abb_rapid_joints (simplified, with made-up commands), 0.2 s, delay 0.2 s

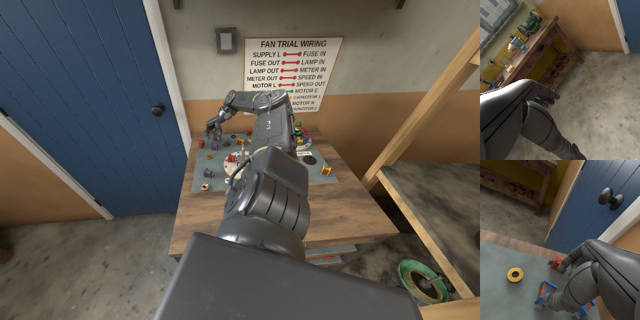R joints 30 92 -56 49 150 -59 -58, 365 -684 938, 0 24 -97, 100 0 0, 24, tips 12 14 105, 13 65 105, 5 37 62, -8 34 55, -18 33 50. L joints -30 128 26 121 78 -44 66, 504 262 1066, 0 0 -100, -100 0 0, 81, tips 13 10 103, 18 -89 104, 3 -90 105, -11 -90 102, -24 -88 86. Torso joints 730. Base. Head -75 43. Camera 74 -82 1406, 19 -71 -68, -97 -26 0
T_ROB_R: MoveAbsJ [29.9,92.4,-55.9,49.4,150.0,-59.2,-58.2], v10, fine, tool0;
T_ROB_R: g_MoveTo 24.0;
T_ROB_R: Set_thumb [12.3,14.1,104.6];
T_ROB_R: Set_index [12.6,64.8,105.3];
T_ROB_R: Set_middle [5.3,36.6,62.3];
T_ROB_R: Set_ring [-8.0,33.8,55.1];
T_ROB_R: Set_little [-17.6,32.7,49.8];
T_ROB_L: MoveAbsJ [-29.7,128.0,25.6,120.8,77.8,-43.9,65.8], v10, fine, tool0;
T_ROB_L: g_MoveTo 80.6;
T_ROB_L: Set_thumb [12.6,10.3,103.3];
T_ROB_L: Set_index [17.8,-89.0,104.3];
T_ROB_L: Set_middle [3.3,-89.5,105.3];
T_ROB_L: Set_ring [-10.6,-90.1,102.1];
T_ROB_L: Set_little [-23.7,-87.9,85.8];
Set_torso [730.1];
Set_base [0.0,0.0,0.0];
Set_head [-75.0,43.0];

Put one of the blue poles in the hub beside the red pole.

T_ROB_R: MoveAbsJ [30.2,90.7,-55.1,46.4,149.1,-61.4,-58.3], v60, fine, tool0;
T_ROB_R: g_MoveTo 23.9;
T_ROB_R: Set_thumb [12.4,14.6,104.6];
T_ROB_R: Set_index [12.6,64.9,105.3];
T_ROB_R: Set_middle [5.3,36.6,62.4];
T_ROB_R: Set_little [-17.4,32.7,49.9];
